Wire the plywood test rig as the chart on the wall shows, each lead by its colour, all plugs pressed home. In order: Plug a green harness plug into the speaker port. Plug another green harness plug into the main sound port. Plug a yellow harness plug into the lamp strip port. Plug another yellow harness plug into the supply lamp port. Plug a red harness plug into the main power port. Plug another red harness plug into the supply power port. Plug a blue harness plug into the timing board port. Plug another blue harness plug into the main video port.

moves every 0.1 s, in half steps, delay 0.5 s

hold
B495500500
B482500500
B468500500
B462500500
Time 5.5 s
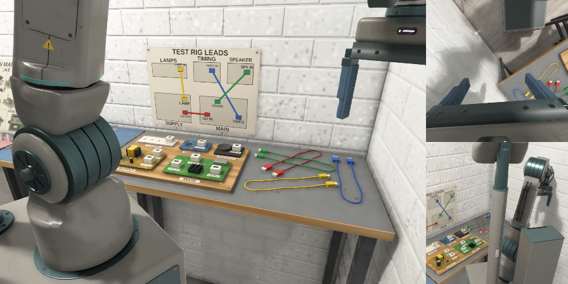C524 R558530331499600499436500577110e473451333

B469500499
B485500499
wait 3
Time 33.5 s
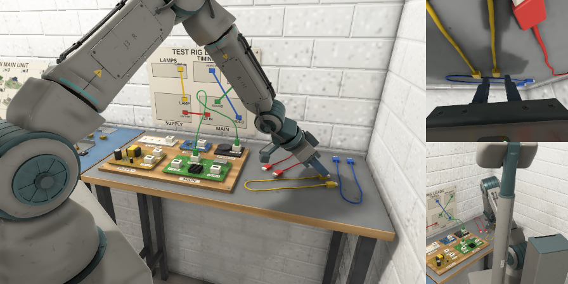C524 R579595416570571508488501599029e485486390

hold
hold
hold
hold
R500492500
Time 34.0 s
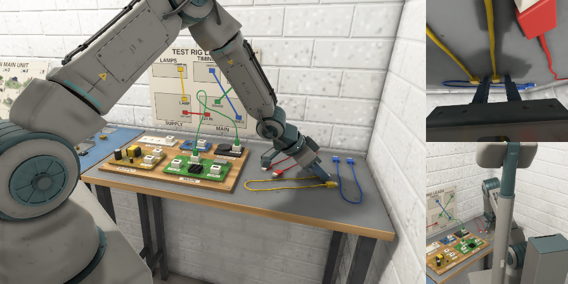C524 R580598416570571508488500599029e487488390

R500480500
R498468499
R498462499
R501470498
hold
R502498501
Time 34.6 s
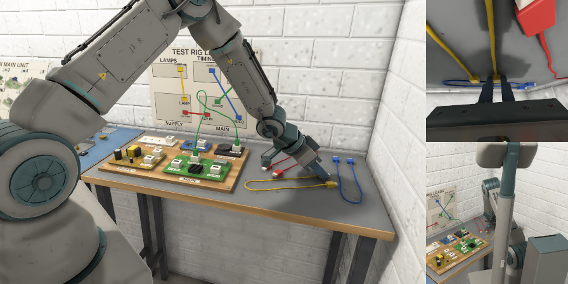C524 R580596416570571508488500599014e487488390

hold
hold
R487482500499498502500
R470462502497494501500
R436456507490482503500
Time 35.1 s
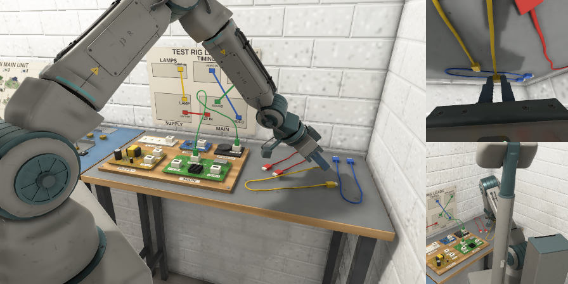C524 R580590416570571508488500599014e482484391

R405468511483466507500
R393476515476446508500
R395482514469430510500
R404488512467424509500
R409492512465422509500
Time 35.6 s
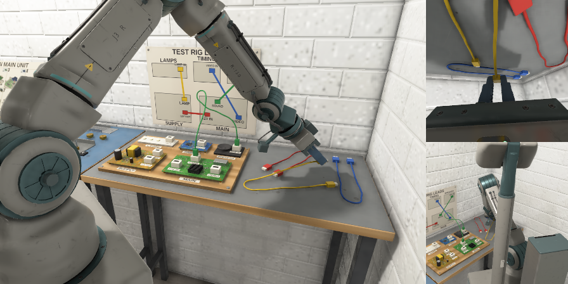C524 R575585417570571510485502599014e477481391

R414490509464420506500
R413490511464418504500
R411490511466418501500
R413490507467418499500
R413488505466416494500e466482482
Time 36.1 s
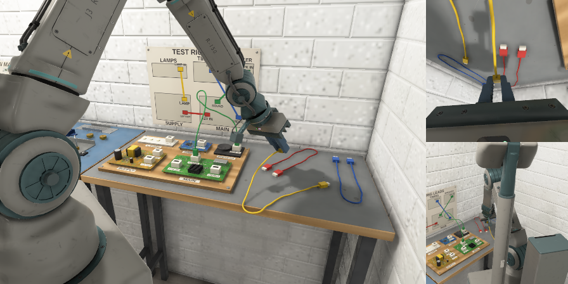C524 R548579421554581525434522572014e467466378

R414488508467416490500e463482485
R413488507469416487500e464484483
R415486506472416484500e462484480
R414486508473414480500
R418486511475414476500
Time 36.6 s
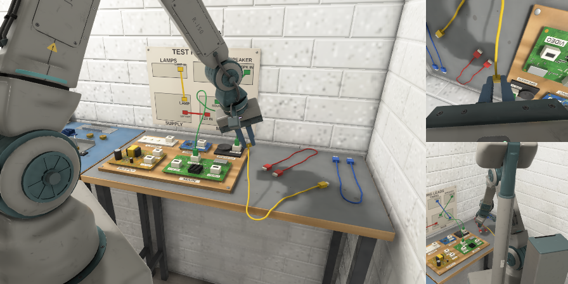C524 R527577423533590529406532505014e460459370

R420488516478416473500
R423488525483418471500
R430490541488418468500
R440492555491418465500
R451496565496420464500
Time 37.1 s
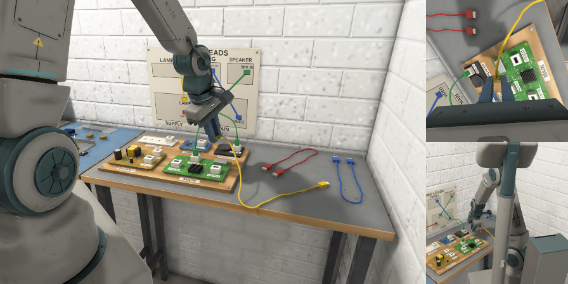C524 R504573425524594524439534429014e450454365

R457496572500420464500
R460498575505422463500
R460498577507426462500
R454504586512428462500e404540561
R451512595515432465500e398558572
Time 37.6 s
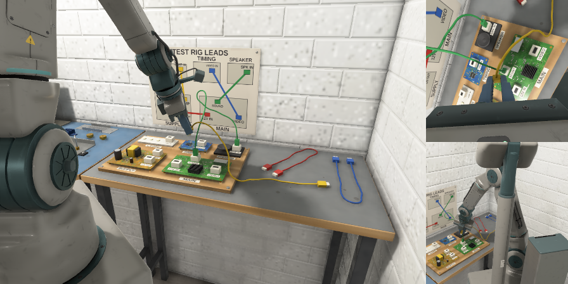C524 R485570434530590530517526405014e440453363

R454528592514448473500e410570578
R459542579511464483500e429572574
R475546551508482490500e449562560
R491544520e468548542
R499526504e484526522
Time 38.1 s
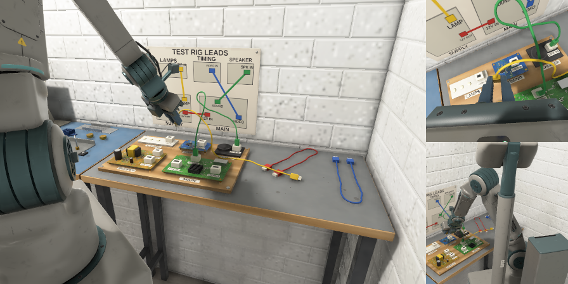C524 R472570458528577558585507448014e425458374

hold
hold
hold
hold
hold
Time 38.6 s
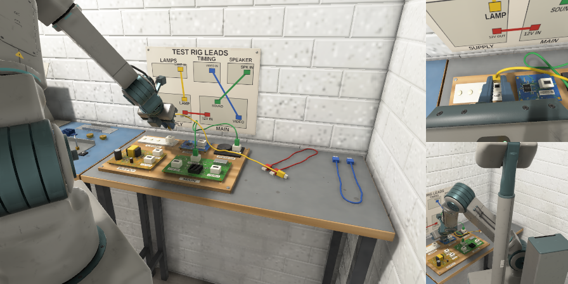C524 R465581472523570568595499470014e408475391

R499504497
R499508497
R499510497
R497508497
R497508497
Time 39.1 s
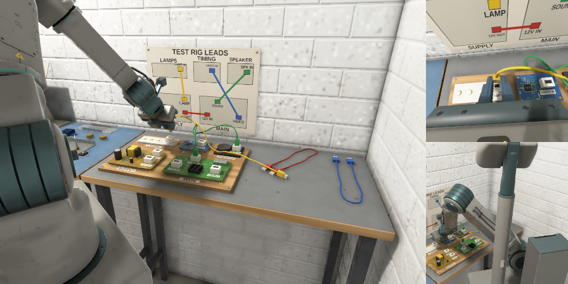C524 R465581472523570568595499469014e407476392

R497508497
R499510497
R501510498
R500512500
R500512500
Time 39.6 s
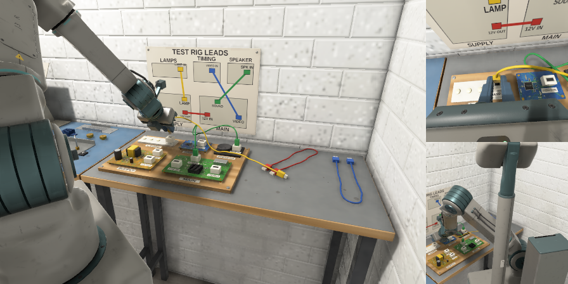C524 R464583472523570568595499469014e406477393

R500510500
R500512500
R500516500
R500520500
R500522500
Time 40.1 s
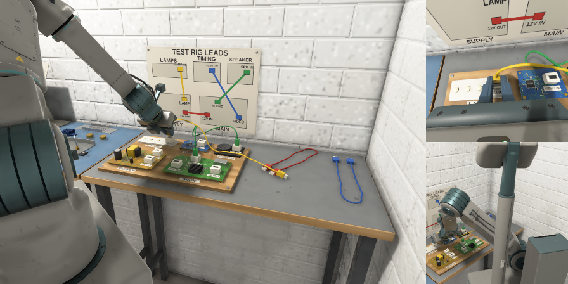C524 R464586472523570568595499469014e405479394

R500522500
R500500500498500499500
hold
R502500501497500501500
hold
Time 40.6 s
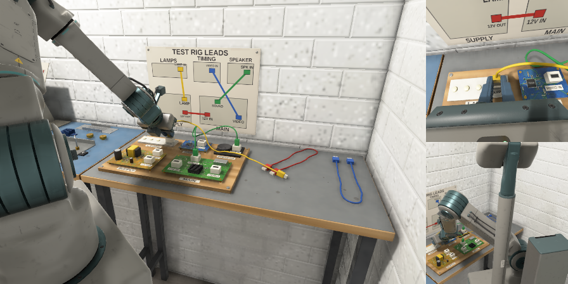C524 R464588472523569569595499469014e403482396

hold
hold
R502502501500500500512
hold
hold
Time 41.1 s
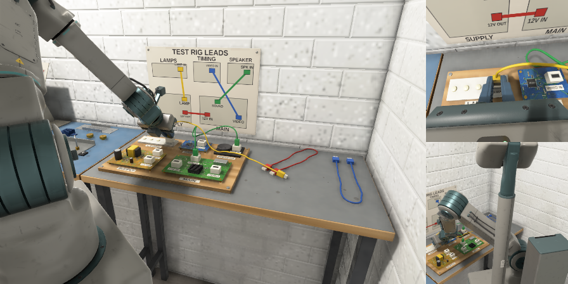C524 R464588472523569569595499470014e404482396

hold
R498494495
R493480478
R491460461
R493436442499502502500
R503424431500512506500
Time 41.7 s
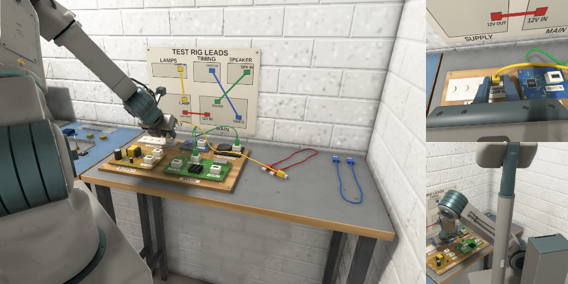C524 R464588472522570568595499470026e404482396

R531426437501536522500
R556440450502558537503
R568460465506572543500
R562476475508578543500
R554486481510580542500
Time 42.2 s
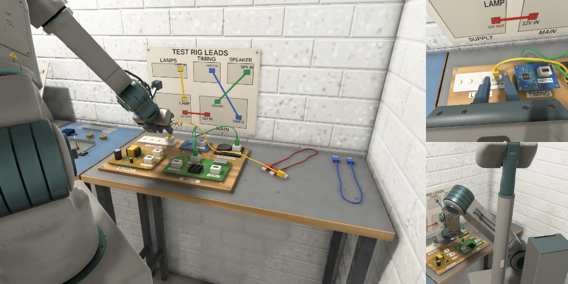C524 R462582466523569568595499469026e405473387

R555490482512580538500
R554494479514580537500
R554496479515582535500
R556498480516584531500
R554500479518584528500
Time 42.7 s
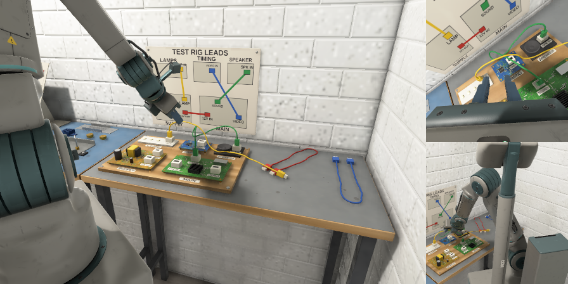C524 R475566451533575557562527427029e421457370

R552500480521582525500
R552500480522584523500
R552502478522586521500e478530543
R552502478523586519500e478534549
R552502478524584515500e480538550
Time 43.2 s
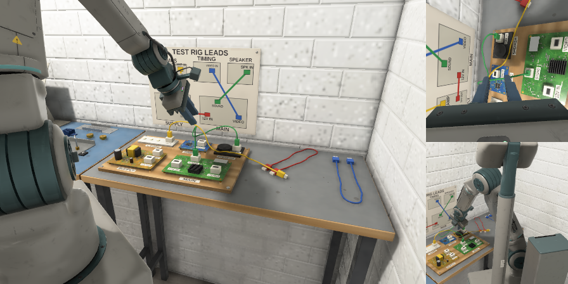C524 R488565446543581540492548413029e425457371

R554500479525584513500
R554500479524586509500
R552502478525588507500
R550502480526588505500
R552502478525586502500e501562562
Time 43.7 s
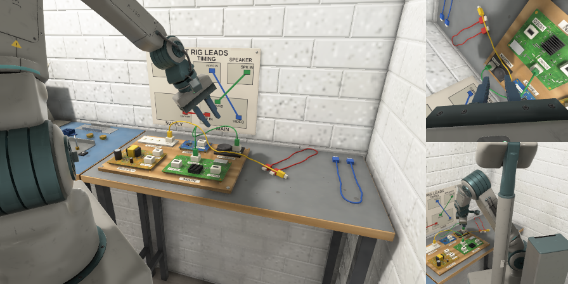C524 R504565440549585519422552467029e421464382

R550504478525586501500e506568561
R550506480524588498500
R550506478524588494500
R550508480524586492500
R548510479522586491500
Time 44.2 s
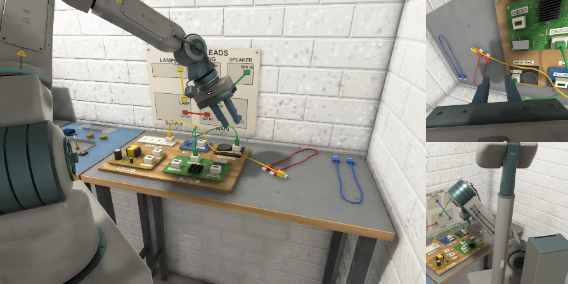C524 R516565434549587501420545539029e418476396

R548514479521588488500e546574544
R552522478520588486500e554578540
R553530476521584484500e562576535
R556548473516574485500e567570526
R551560476511558487500e563562518
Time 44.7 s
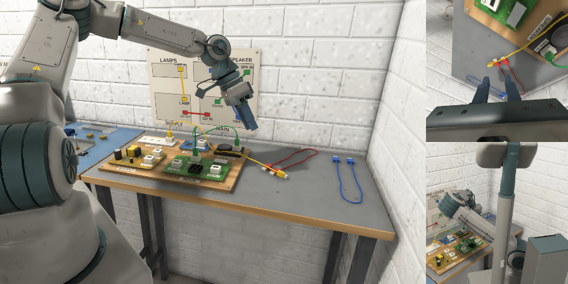C524 R530566428544588481486528595029e423495412

R534560482507534492500e541544510
R515544488503512497500e519530507
R504522495e503516503
R501508498500500500500e500502500
Re500500500
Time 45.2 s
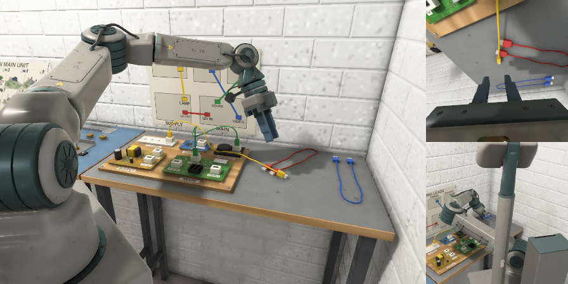C524 R544574422535587465560508579029e439515421

hold
hold
R501518496500498500500
R505536493499496497500
R508546490497496497500
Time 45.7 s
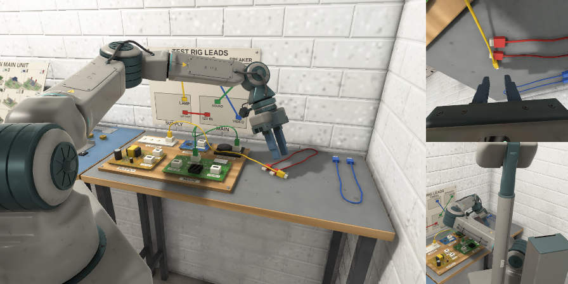C524 R549584419532587462572503569029e445522423

R506544489
R503536491
R504526495
R503516499
R503510499
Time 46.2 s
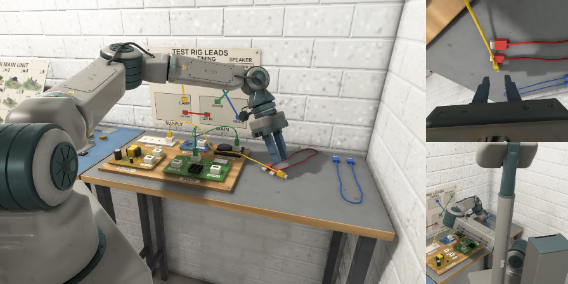C524 R549587418533587463571503570029e445524423

hold
hold
R500500500500500500471
hold
hold
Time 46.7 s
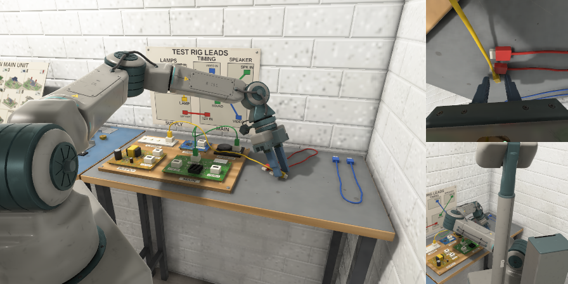C524 R551596417534586462571503571029e446528424

hold
R500496500
R500488500
R500476500
R500466500
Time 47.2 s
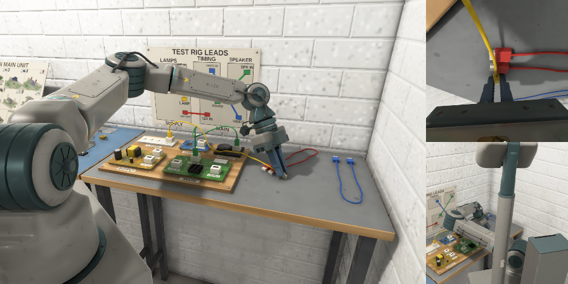C524 R551597417534586462571503571010e446528424

R500464500e494488498
R498476499
hold
hold
hold
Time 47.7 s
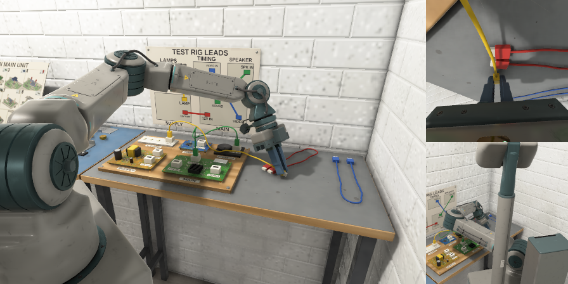C524 R551594417534586462571503571010e446527424

R489478502500498500500
R471458504501498503500
R433454508508496513500
R400464513515492524500
R378472520524488538500e453402466
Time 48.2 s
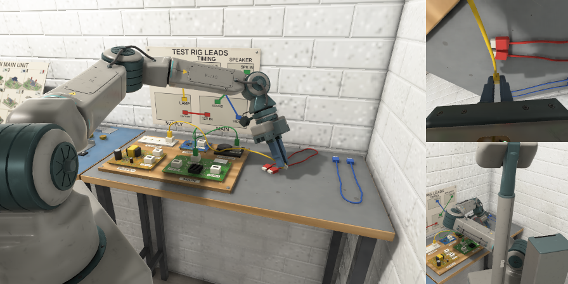C524 R550589417534586462571503571010e445525424

R369476523530486551500e471396456
R367478522533484556500e489394447
R364474524533484556500e497400444
R362472525535482557500e505412444
R363472525534482559500e513424447
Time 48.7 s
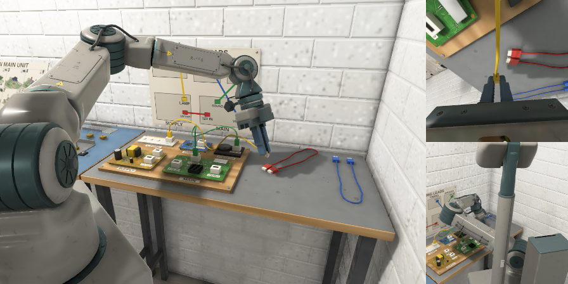C524 R534580419525592471566506575010e436513421

R365474532534484559500e519440454
R371476541535484557500e523460466
R377488554535482557500e528484487
R383502564532484554500e529508508
R401524562524488540500e517526523
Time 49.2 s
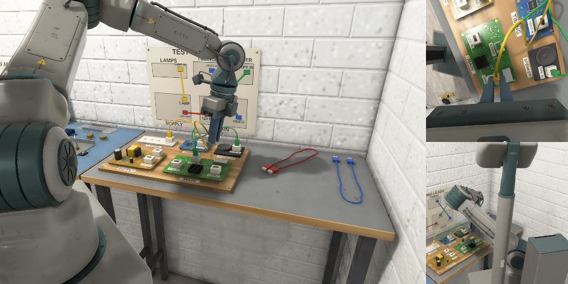C524 R498574426478597502550510586010e431487407

R420544550516494527500e506536530
R453550530510498514500e504538531
R480546514
R496530505
R500512500500500500500
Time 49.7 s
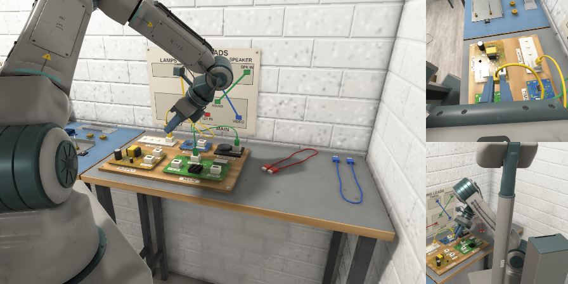C524 R465571439433571521532503595010e436478401

hold
hold
hold
hold
hold
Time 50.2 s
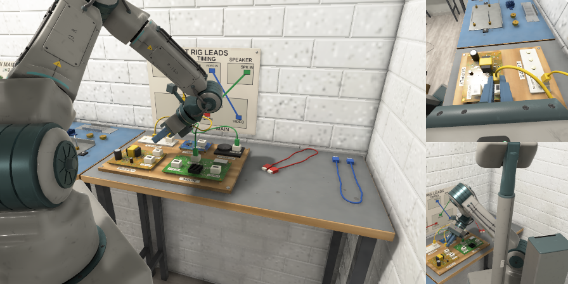C524 R456582445427564523530500595010e437486407

R503504499
R504508499
R504510499
R503510499
R503510497
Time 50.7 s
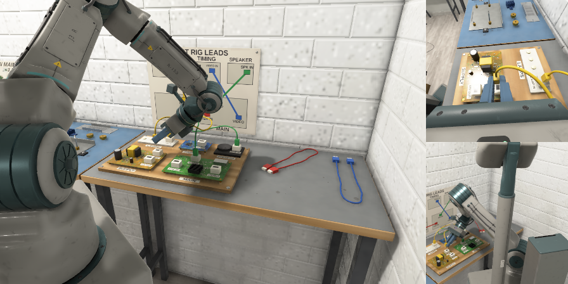C524 R456582445427564523530500595010e437486407

R503510497
R503512499
R503512499
R502510501
R500510500
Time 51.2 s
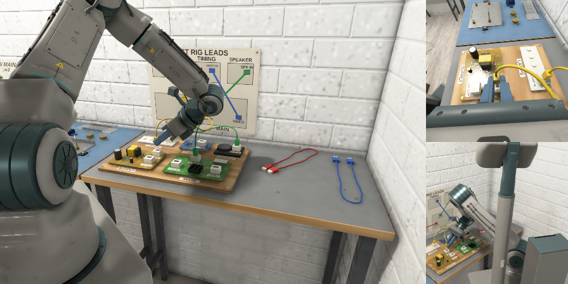C524 R457584445426564523530500595010e438488408

R500510500
R501512498
R500512500
R500518500
R502522501
